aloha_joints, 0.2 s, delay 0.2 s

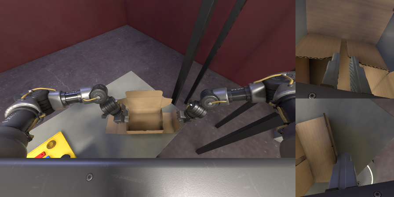R joints 74 39 -120 110 -39 -27 -31, 423 -218 61, 15 21 -97, 2 -98 -20, 0. L joints 58 34 -89 107 -63 -28 63, 420 141 78, 7 -26 -96, 100 2 6, 17. Torso joints 881. Base. Head 0 56. Camera 119 -1 765, 56 0 -83, 0 -100 0
[1.006, 0.588, -1.549, 1.867, -1.102, -0.485, 1.093, 0.16, 1.288, 0.681, -2.101, 1.922, -0.674, -0.475, -0.541, 0.00, 0.881, 0.000, 0.000, 0.000, 0.000, 0.977]

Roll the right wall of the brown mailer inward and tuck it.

[0.998, 0.585, -1.552, 1.849, -1.094, -0.481, 1.078, 0.17, 1.290, 0.633, -2.079, 2.027, -0.701, -0.661, -0.429, 0.00, 0.880, 0.000, 0.000, 0.001, -0.001, 0.977]
